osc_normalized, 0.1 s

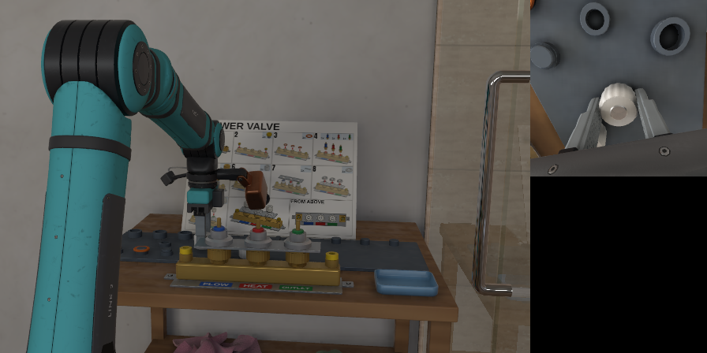R 737 -194 26, 0 0 -100, 97 -23 0, 40. Camera -603 -155 421, 97 -13 -19, -13 -99 1

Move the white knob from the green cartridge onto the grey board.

[0.001, 0.000, -0.002, 0.000, 0.000, 0.000, -0.26]
